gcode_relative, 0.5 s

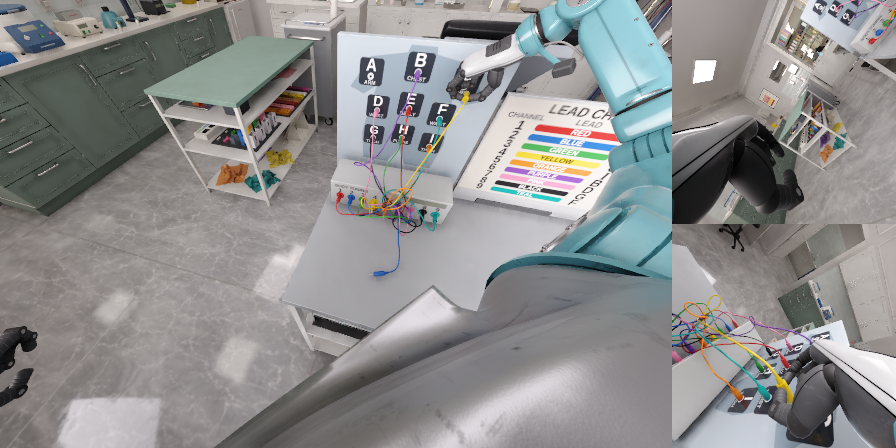R 424 -613 353, 23 -27 -94, 77 64 0, 2, tips 18 35 106, 18 57 107, 7 46 62. L 429 338 182, 55 -6 -83, -71 50 -50, 13, tips 18 -27 107, 17 -67 108, 7 -43 74. Base. Head -33 52. Camera 117 -41 597, 51 -34 -79, -55 -84 0

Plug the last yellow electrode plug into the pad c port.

T1 G91 G1 X5.3 Y-6.4 Z2.1 A0.1 B0.1 C0.6 S0.0
T1 M100 (thumb) 0.0 1.1 -0.5
T2 G91 G1 X0.0 Y0.0 Z0.0 A0.0 B0.0 C0.0 S12.5
